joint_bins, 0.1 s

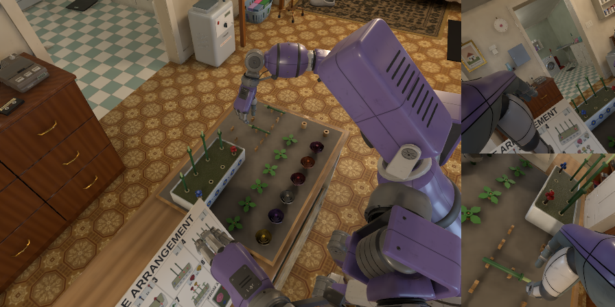R joints 118 44 -84 67 109 -79 -59, 591 -239 79, -6 -19 -98, 15 97 -20, 15, tips 15 26 124, 15 68 125, 6 43 74, -10 40 66. L joints 136 117 -59 127 123 -62 -2, 343 350 352, 40 -26 -88, -83 29 -47, 96, tips 15 12 123, 21 -106 124, 4 -106 125, -13 -107 122. Torso joints 339. Base. Camera 223 503 909, 33 -52 -78, -88 -46 -7

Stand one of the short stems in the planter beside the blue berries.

124 127 128 126 127 130 126 39 128 128 128 128 128 128 128 128 128 128 128 128 128 128 128 128 128 128 128 255 128 128 128 128 128 128 128 128 128 128 128 128 128 128 128 128
